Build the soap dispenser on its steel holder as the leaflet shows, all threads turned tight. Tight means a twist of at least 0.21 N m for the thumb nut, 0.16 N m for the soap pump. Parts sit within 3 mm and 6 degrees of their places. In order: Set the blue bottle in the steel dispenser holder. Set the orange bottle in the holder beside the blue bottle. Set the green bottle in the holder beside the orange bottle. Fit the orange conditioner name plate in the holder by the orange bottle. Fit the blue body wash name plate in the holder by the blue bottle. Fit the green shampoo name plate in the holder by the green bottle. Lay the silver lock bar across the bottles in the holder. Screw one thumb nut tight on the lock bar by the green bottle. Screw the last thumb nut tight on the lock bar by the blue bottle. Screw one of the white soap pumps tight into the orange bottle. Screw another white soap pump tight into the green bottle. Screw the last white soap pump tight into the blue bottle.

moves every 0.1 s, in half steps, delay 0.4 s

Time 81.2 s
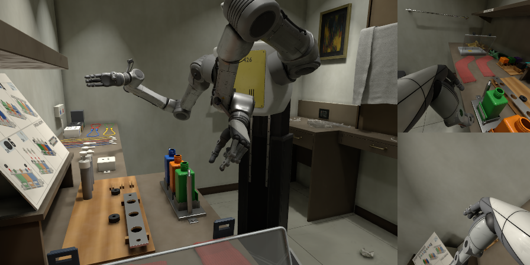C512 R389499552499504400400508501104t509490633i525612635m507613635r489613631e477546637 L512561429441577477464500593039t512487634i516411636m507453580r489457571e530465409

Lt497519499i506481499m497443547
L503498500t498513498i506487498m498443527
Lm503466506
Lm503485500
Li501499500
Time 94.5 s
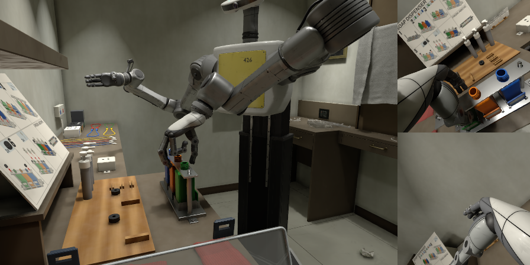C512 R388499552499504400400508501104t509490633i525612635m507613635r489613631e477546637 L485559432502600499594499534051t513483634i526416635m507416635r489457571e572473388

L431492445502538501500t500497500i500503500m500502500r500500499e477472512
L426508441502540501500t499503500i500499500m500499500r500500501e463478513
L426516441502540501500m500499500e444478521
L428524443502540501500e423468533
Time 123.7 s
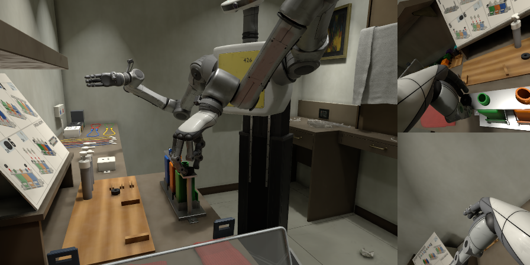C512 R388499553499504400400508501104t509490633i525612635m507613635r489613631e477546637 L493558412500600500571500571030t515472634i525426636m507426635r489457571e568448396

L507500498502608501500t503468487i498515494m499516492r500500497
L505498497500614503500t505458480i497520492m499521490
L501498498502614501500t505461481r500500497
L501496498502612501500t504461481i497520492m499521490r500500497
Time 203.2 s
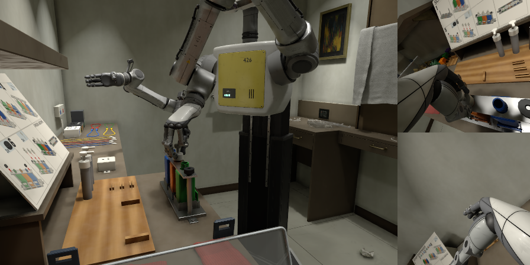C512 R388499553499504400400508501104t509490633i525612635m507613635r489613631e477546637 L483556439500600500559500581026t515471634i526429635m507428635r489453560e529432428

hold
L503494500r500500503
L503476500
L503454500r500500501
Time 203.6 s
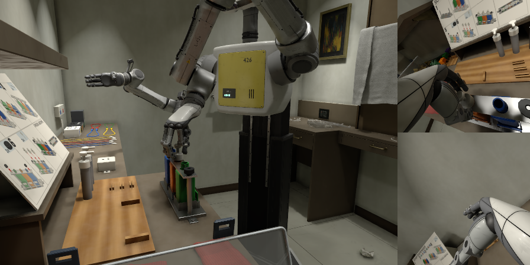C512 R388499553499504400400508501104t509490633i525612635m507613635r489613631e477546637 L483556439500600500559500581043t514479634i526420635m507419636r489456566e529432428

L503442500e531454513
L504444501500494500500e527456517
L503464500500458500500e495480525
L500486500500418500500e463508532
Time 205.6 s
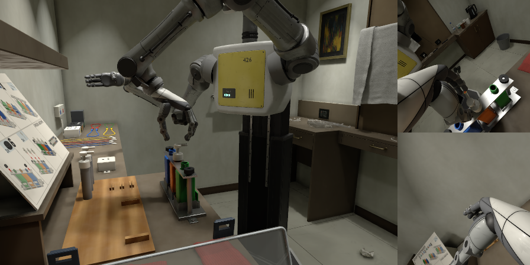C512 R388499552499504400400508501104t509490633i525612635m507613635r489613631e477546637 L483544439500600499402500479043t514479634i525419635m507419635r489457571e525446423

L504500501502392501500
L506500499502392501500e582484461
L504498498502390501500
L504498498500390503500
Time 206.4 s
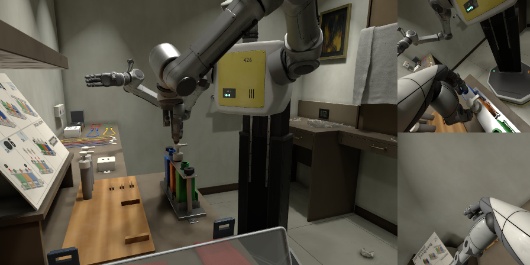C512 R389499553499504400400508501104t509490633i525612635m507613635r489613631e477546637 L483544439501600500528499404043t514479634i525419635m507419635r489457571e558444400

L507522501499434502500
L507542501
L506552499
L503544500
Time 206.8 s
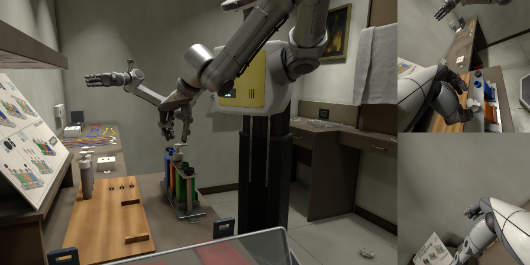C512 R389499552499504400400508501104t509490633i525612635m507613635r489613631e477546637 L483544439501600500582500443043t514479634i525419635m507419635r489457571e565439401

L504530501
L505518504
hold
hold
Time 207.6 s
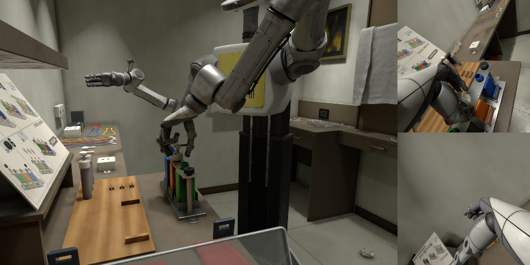C512 R388499553499504400400508501104t509490633i525612635m507613635r489613631e477546637 L483555439500600500595500468043t514479634i525419635m507419635r489457571e563447398

Lt502490500i500510500m500505499
Lt500497500i500504500m500506499
L504498501500506500500t500502500i500504500m500505500
L503500500500542500500t500493498i500503499m500503499
L503500500500584500500t502476493i499511497m500509496r500500497
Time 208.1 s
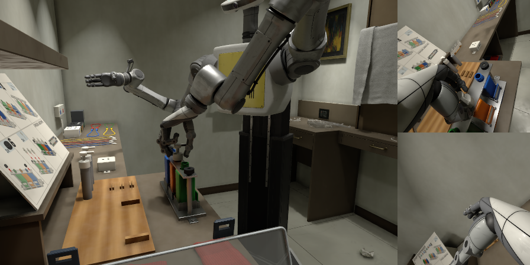C512 R388499553499504400400508501104t509490633i525612635m507613635r489613631e477546637 L483555439500600500595500468031t515473634i525425635m507426636r489457571e563447398

L504500498502606501500t504465487i498516495m499514493
L504500498502610501500t504463485i497518494m499516493r500500497
L503500500501612498500t504462483i497519493m499518492r500500497e433528515
L502500501500612497500t504461482i497522491m500520491r500500497
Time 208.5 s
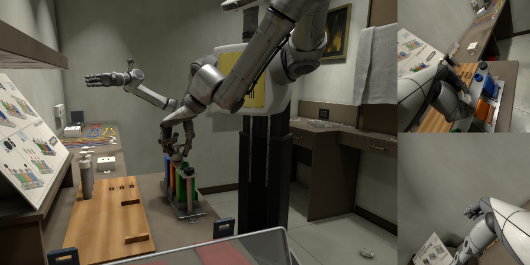C512 R388499553499504400400508501104t509490633i525612635m507613635r489613631e477546637 L483555439500600500591500458026t515472634i525430635m507430635r489457571e563447397

L502500501498612499500t504465484i497521492m500518492r500500497
L503500500500610500500t503468487i497519494m500516494r500499497
L503500500500610500500t502471489i498515495m500514494r500499497e408518551
L503500500498610499500t501475491m501512495r500499497
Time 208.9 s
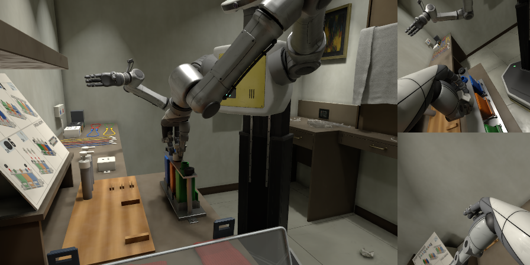C512 R389499552499504400400508501104t509490633i525612635m507613635r489613631e477546637 L483556439500600500526500404021t516467633i525430635m505431634r489457567e552455399

L503500500497612497500t501478493i499513497m501511496
L503500500497612497500t500480494i498512497m501510497r500499498
L501500498498610499500t500481494i498511497m500509497e435494563
L501500498498610499500t500483495i498509497m500507497r500498499
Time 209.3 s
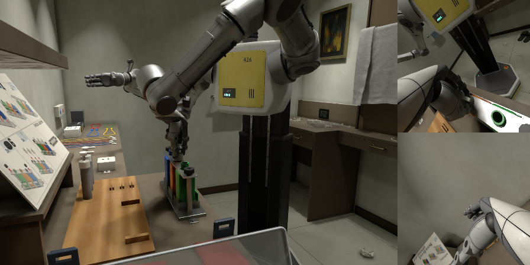C512 R388499552499504400400508501104t509490633i525612635m507613635r489613631e477546637 L483556438499600501459500409021t516468633i525430635m505431635r489456563e539458405

L501500498497610500500t500485496
L501500498497610500500t500484495e468466554
L503500500500610500500t500481494i499510497m500509497
L502500501500608500500t500478493i499511496m500510496
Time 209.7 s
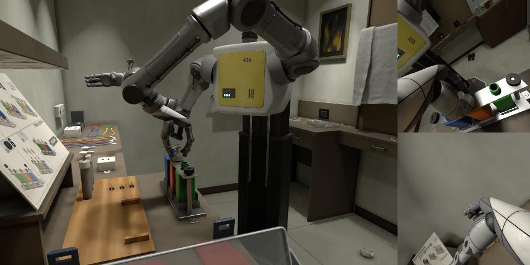C512 R388499553499504400400508501104t509490633i525612635m507613635r489613631e477546637 L483556439500600501403500474022t515469634i526430635m506430635r489454560e523457419

L500500500499608502500t501476492i499512496m500510496e495456535
L501500498499610502500t500477492
L503500500497610500500t501476492
L500500500497610500500t501475491m500510496
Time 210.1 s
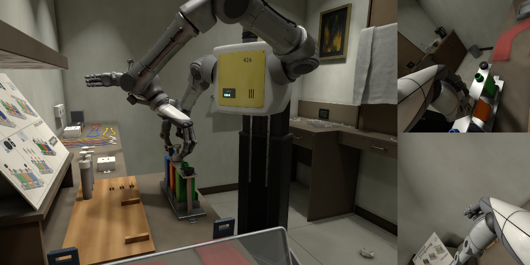C512 R388499553499504400400508501104t509490633i525612635m507613635r489613631e477546637 L483556439500600501414500551022t515469634i526431635m506431635r489453560e519449428

L500500500500608500500t501475492e525458505
L503500500500608500500t501476492
L503500500500610500500t500476492
L503500500499610502500t500476492e546472470
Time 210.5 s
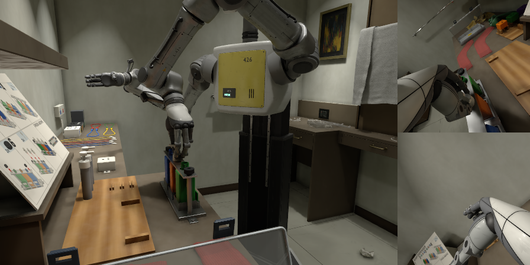C512 R389499553499504400400508501104t509490633i525612635m507613635r489613631e477546637 L483556439500600500466500594022t515469634i526431635m506431635r489453560e520442431

L503500500500608503500t500477492
L502500501502608501500t500477493m500509497
L503500500500608500500t500477493e571502434
L504500501500602500500t500477493e574518426
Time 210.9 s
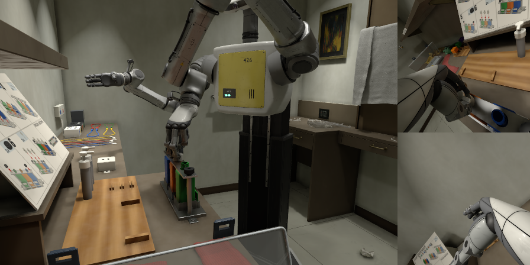C512 R389499553499504400400508501104t509490633i525612635m507613635r489613631e476546637 L483556439501600500543500590022t515469634i526431635m507431635r489453560e527433429

L504500498500566503500t500477493
L503500500502526501500t500478493i497511497
L502500501502504501500t500479493
Lt500480494m500509497
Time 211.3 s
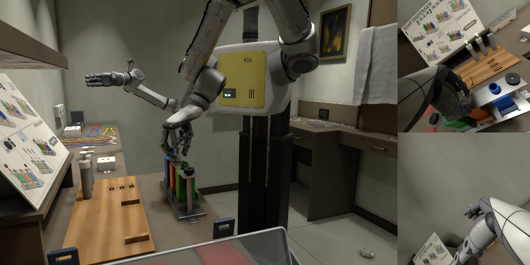C512 R389499553499504400400508501104t509490633i525612635m507613635r489613631e477546637 L483556439501600499597499524022t515469634i526431635m507431635r489453560e543431416

L503500500t500480494i498511497
L503500500500500500500t500476492i498513496m500510496
L503500500500518500500t502467487i498518494m499515494e506506492
L503500500500538500500t502466486i498518493m499515493e512506489
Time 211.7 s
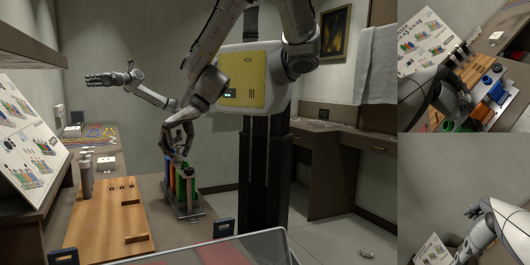C512 R388499553499504400400508501104t509490633i525612635m507613635r489613631e477546637 L483556439500600500600500504022t515469634i525431635m507431635r489453560e546432413

L503500500500548500500t502466486
L503500500500550500500t502467486
L503500500500550500500t502467487
L503500500500548500500t501468487m500514494
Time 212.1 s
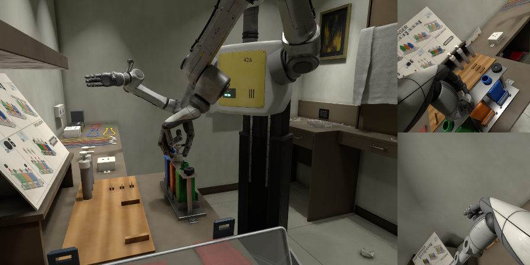C512 R388499553499504400400508501104t509490633i525612635m507613635r489613631e477546637 L483556439500600500600500496021t515469634i526431635m506431635r489453560e548433412

L503500500501530498500t501469487
L503500500501512498500t501469488i497516495m501513495
Lt501471489
Lt501471489
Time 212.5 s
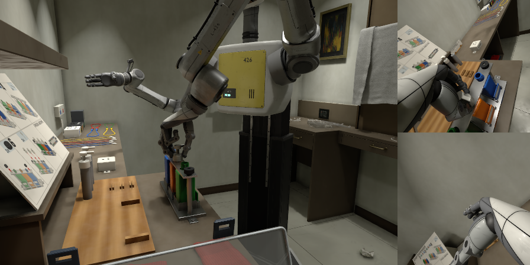C512 R388499553499504400400508501104t509490633i525612635m507613635r489613631e477546637 L483556439500600500594500465021t516468634i526431635m506431635r489453560e546431414

L503500503500504500500t500473490m500513495
L503500503500522500500t500473490i497516494m500512495e484502510
L503500500500540500500t500474491i497515495
L503500500500550500500t500475491e472506515
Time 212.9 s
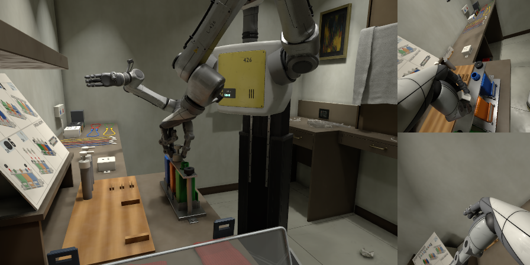C512 R388499553499504400400508501104t509490633i525612635m507613635r489613631e477546637 L483556439501600500588500453021t516468634i526431635m506431635r489453560e545431415

L503500500500552500500t500474491m500511496e468506520
L504500501500552500500t500474491e464508522
L506500502500548500500t500473490i497517494m500510496
L507500504500532500500t500473490i498518494
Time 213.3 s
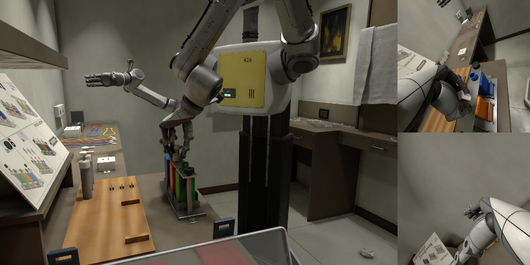C512 R388499552499504400400508501104t509490633i525612635m507613635r489613631e477546637 L483556439500600500579500438021t516468634i526430635m506431635r489453560e542431417

Lt500474490
L509500505501504498500t500473490i498520493
Lt500473490
Lt500473490
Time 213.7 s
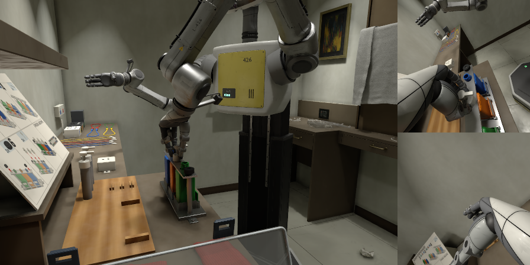C512 R388499552499504400400508501104t509490633i525612635m507613635r489613631e477546637 L482556438500600500554500416020t516467633i525429636m506434635r489453560e537432420

Lt499479493i498515495m501506497
Lt500493498i500505499m500502499
Lt500501500i501500500m500499500
Li501500500
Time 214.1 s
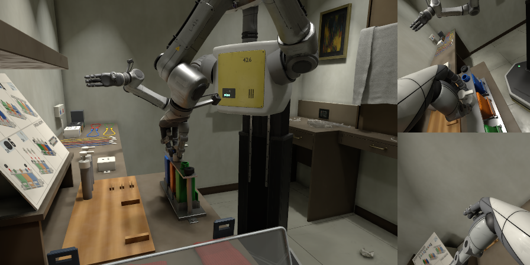C512 R388499552499504400400508501104t509490633i525612635m507613635r489613631e477546637 L483556438500600500552500415021t516468633i525428636m506433635r489453560e537433420

Li500499500m500499500
Lt500501500m501498500
Lt500502500i499497500m501496501
Lt499507500i500494500m501490501r500501503
Lt498511500i500492500m501487500r500503506
Lt499508500i501496499r500503507
Lt499503501m501496500r500502507
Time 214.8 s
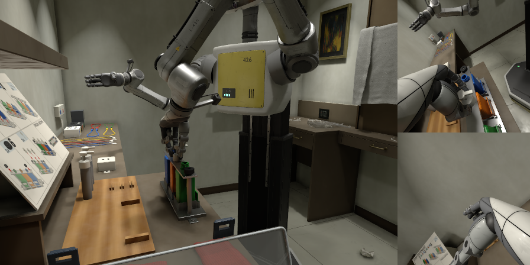C512 R388499552499504400400508501104t509490633i525612635m507613635r489613631e477546637 L483556438500600500551500414025t515470634i525426636m505431635r489453560e537433420

Lm500501500
Lt500499500r500500503
Lm500501500
Lr500500501
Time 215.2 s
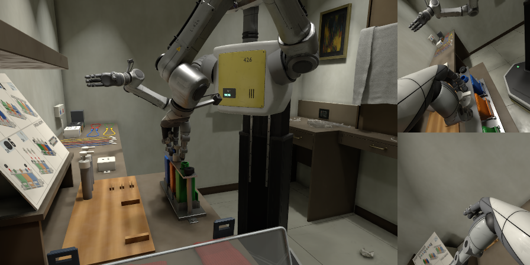C512 R389499553499504400400508501104t509490633i525612635m507613635r489613631e477546637 L484556439500600500551500414044t514479634i525419636m506419635r489456566e537433420

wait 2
Lt500497500i500502500m500503500
Lt501494500i500506500m500507500
Lt502491500i500509500m500510500
Lt502490500i500510500m500510500
Lt500497499i499500500m500501499
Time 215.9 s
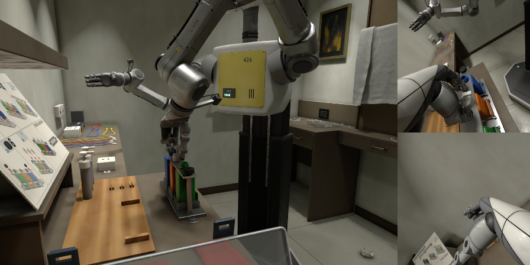C512 R388499553499504400400508501104t509490633i525612635m507613635r489613631e477546637 L483556439500600500551500414043t514479634i526419635m507419635r489457571e537433420

Lt500494499i499501500m500502499r500500498
Lt500492498i499501499m500503498r500500497
Lt500492498i500504499m500505499r500500497
Lt500492498i500504499m500505499r500500497
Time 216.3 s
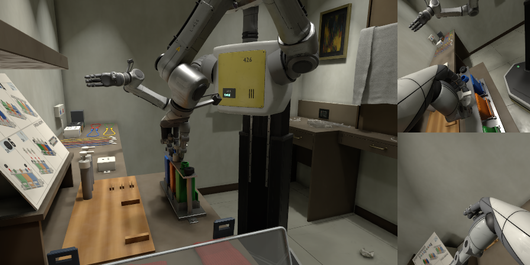C512 R388499553499504400400508501104t509490633i525612635m507613635r489613631e477546637 L483556439500600500551500414026t515471634i526428635m507429636r489457571e537433420

Lt500492498r500500497
Lt500491498m500505498r500500497
Lt500491498r500499497
Lt500490498i499504499m500506498r500499497
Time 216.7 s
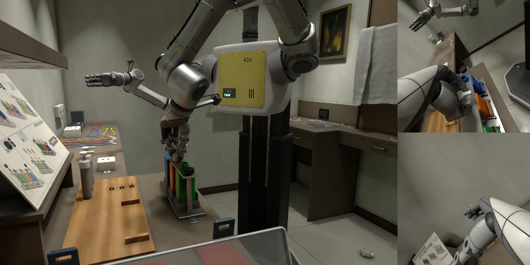C512 R388499552499504400400508501104t509490633i525612635m507613635r489613631e477546637 L483556439500600500551500414024t515469634i525428635m507429635r489457568e537433420

Lt500490498r500499497
Lt500490498
Lt500490497r500499498
Lt500490497
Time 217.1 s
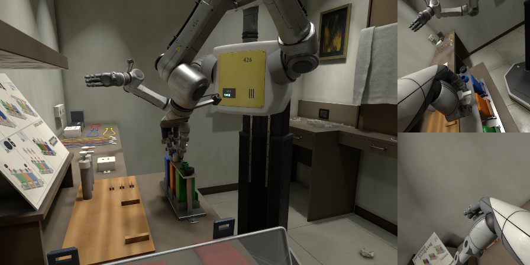C512 R388499553499504400400508501104t509490633i525612635m507613635r489613631e477546637 L483556439500600500551500414024t515469634i526429635m507429635r489456564e537433420

Lt500490497r500498499
L503498503t500490497
Lt500490498
Lt500490498
Lt500490498
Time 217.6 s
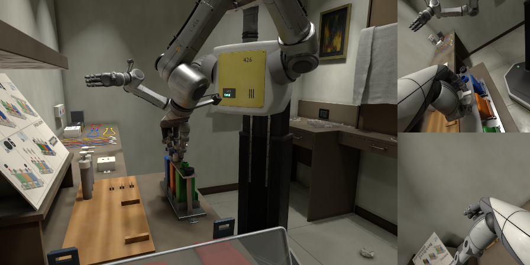C512 R388499553499504400400508501104t509490633i525612635m507613635r489613631e477546637 L483556439500600500551500414024t515469634i525429635m507429635r489454560e537433420

Lt500490497
L503498500500494500500t500490497
L503498500500488500500t500489497
Lt500490498
L504498501499496502500t500490498
Lt500490498
Lt500490497
Lt500492498i500503500m500504499
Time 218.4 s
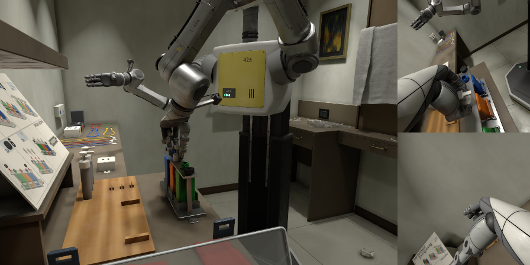C512 R388499553499504400400508501104t509490633i525612635m507613635r489613631e477546637 L483556439501600500556500417024t515469634i525429635m507429635r489453560e537432420

Lt500497500i500501500m500501500
Lt500501500i500499500m500499500
hold
Lt500501500i500499500m500499500
Li500499500m500499500
Lt500503500i500497500m500497500
Lt499506500i500493500m500493500r500501503
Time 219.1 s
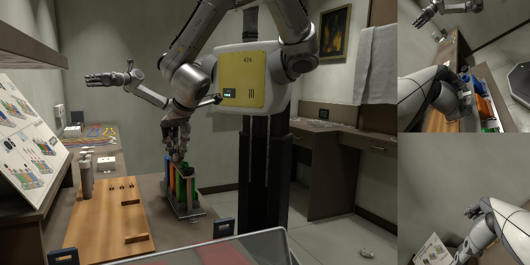C512 R388499553499504400400508501104t509490633i525612635m507613635r489613631e477546637 L483556439500600500556500417027t515471634i525428635m507428635r489453560e538432420

Lt499507500i500493500m500493500r500501505
Lm500495500r500501506
Lr500501506
Lr500501505
Lr500502504
hold
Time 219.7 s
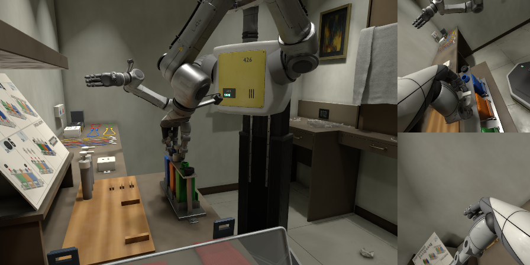C512 R388499553499504400400508501104t509490633i525612635m507613635r489613631e477546637 L483556439500600500556500417039t514476634i525422635m507422635r489454563e538432420

hold
L502476501
L502452501
L503434500
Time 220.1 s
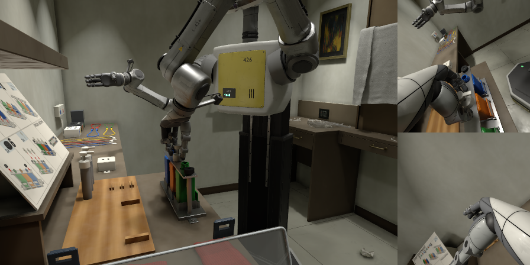C512 R388499553499504400400508501104t509490633i525612635m507613635r489613631e477546637 L483556439500600500556500417043t514479634i525420635m507420635r489456570e538432420

L503436500500492500500
L503458500502456501500
L503484500503414500500
L503496500503392500500
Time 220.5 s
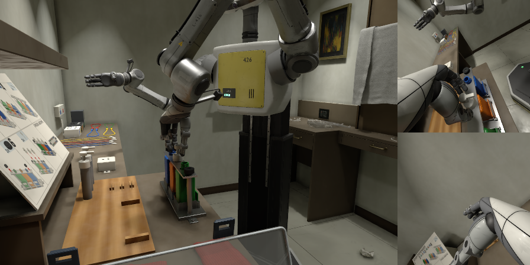C512 R388499552499504400400508501104t509490633i525612635m507613635r489613631e477546637 L483550439500600500556500417043t514479634i525420635m507420635r489457571e540426423

L503498500500386500500
L504500501498386499500
L506500499498386499500
L506500499500388500500e492548462
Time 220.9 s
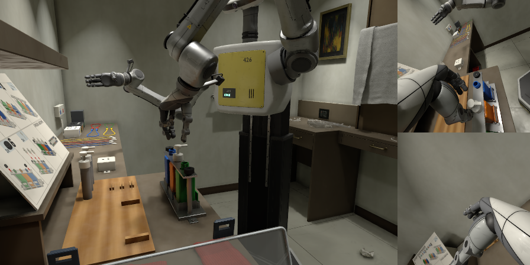C512 R388499553499504400400508501104t509490633i525612635m507613635r489613631e477546637 L483543439500600501584500446043t514479634i525420635m507420635r489457571e548419424

L503498500499388502500
L500498503499388502500e422518537
L500500503497386500500
L500500503498386499500
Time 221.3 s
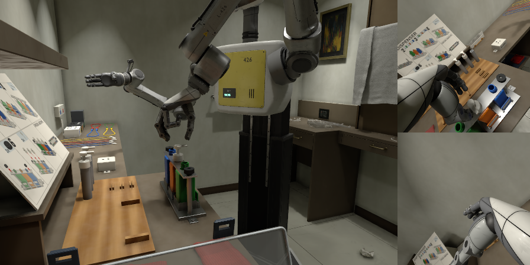C512 R389499553499504400400508501104t509490633i525612635m507613635r489613631e477546637 L483543439501600500599499514043t514479634i525420635m507420635r489457571e553423416

L502500501498386499500e425526547
L503500500500388500500
L502500501500388500500
L502500501500388500500
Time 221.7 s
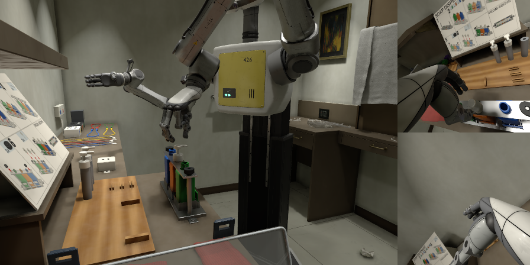C512 R388499553499504400400508501104t509490633i525612635m507613635r489613631e477546637 L483543439500600500549500587043t514479634i525420635m507420635r489457571e537429422

L502502501500386500500e460546508
L500502500500386500500
L500500500500388500500
L500500500500388500500
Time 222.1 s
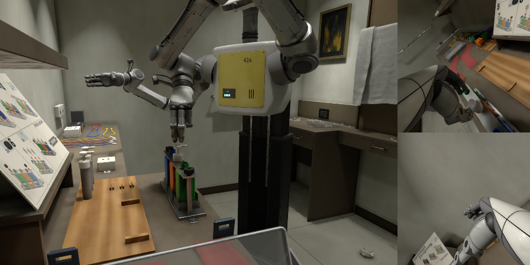C512 R388499553499504400400508501104t509490633i525612635m507613635r489613631e477546637 L484543439500600500472500596043t514479634i525420635m507420635r489457571e527436427

L503500500502388501500e503542469
L503502500502388501500
L501502498502388501500
L501500498502386501500
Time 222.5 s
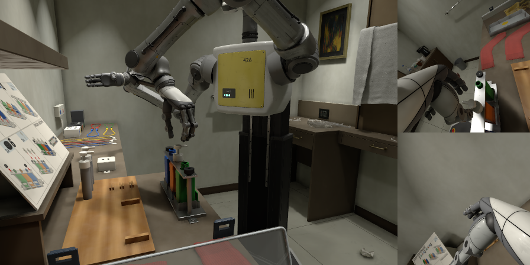C512 R388499553499504400400508501104t509490633i525612635m507613635r489613631e477546637 L483543439500600499416500554043t514479634i525420635m507420635r489457571e524443426

L503500497502386501500e552516447
L504502498502386501500
L503500500500386503500
L503500500500386503500
